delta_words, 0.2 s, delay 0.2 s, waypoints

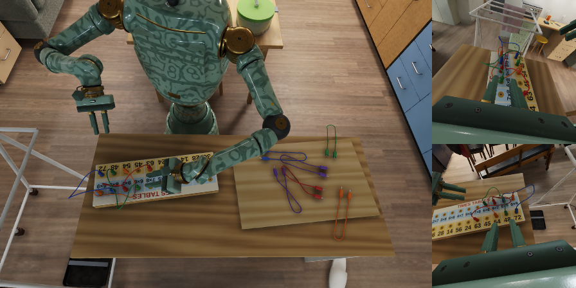R -369 772 444, 10 70 -70, -99 -1 -15, 25. L -194 835 285, -87 50 -1, -1 1 100, 25. Base. Camera 1849, 4 89 46, 100 -4 0

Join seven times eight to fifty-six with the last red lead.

R right 0 tipaway 0 L right 108 up 46 near 3 tipnear 1 cw 4 tipright 23 B500500500
